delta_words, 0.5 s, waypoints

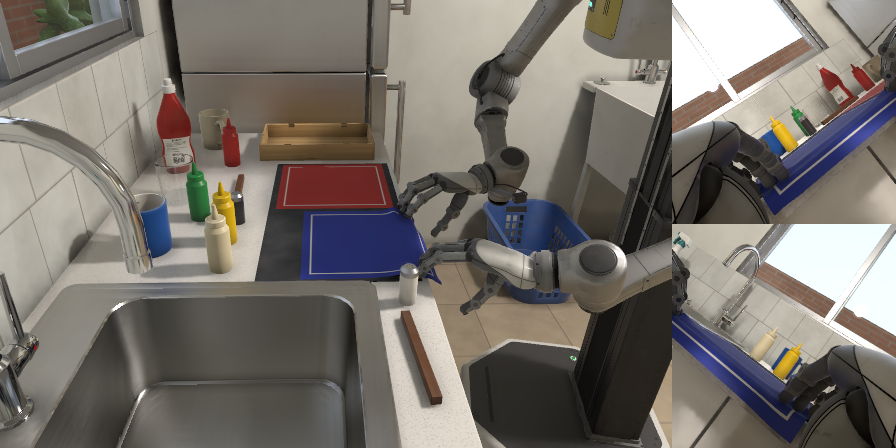R 185 510 959, -61 76 -24, -70 -65 -28, 86, tips 10 0 134, 25 101 136, 7 103 136, -11 103 131. L 191 509 726, -62 76 21, 72 65 -25, 85, tips 10 0 134, 25 -100 135, 7 -103 135, -11 -103 131. Base. Camera 1400, 0 47 88, 100 0 0

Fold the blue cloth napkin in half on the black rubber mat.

R left 8 up 5 near 3 tipnear 2 tipleft 4 close 9t501504500i500498499m500496500r500493500 L left 8 up 4 away 2 tipaway 2 tipleft 4 close 11t501495500i500504500m500504500r500508500 B500500500
